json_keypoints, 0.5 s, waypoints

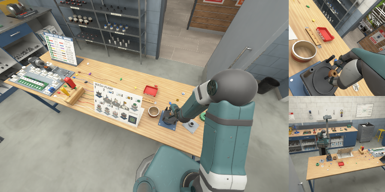R 414 248 141, 0 0 -100, 84 55 0, 20, tips 15 28 124, 24 62 125, 6 63 125. Base. Head 35 56. Camera -2 214 915, 46 32 -83, 57 -82 0
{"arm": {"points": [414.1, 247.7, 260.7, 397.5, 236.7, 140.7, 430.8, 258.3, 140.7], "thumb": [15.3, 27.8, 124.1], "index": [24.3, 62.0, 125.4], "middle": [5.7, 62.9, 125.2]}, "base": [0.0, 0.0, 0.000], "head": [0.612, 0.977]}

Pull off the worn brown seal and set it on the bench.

{"arm": {"points": [454.9, 275.5, 295.6, 444.6, 268.3, 175.6, 465.3, 281.8, 175.6], "thumb": [16.4, 37.6, 121.4], "index": [23.0, 56.2, 123.6], "middle": [5.7, 57.8, 123.4]}, "base": [-0.1, 0.0, 0.000], "head": [0.611, 0.976]}
